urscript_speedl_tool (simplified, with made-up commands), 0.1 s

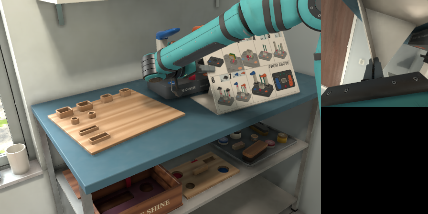R 175 323 1029, 92 16 36, -39 50 77, 3. Camera 471, -1 41 91, 100 3 0

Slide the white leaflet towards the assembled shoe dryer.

speedl(in_tool([0.000, 0.000, 0.000, 0.00, 0.00, 0.00]), a=5)
rq_move(255)
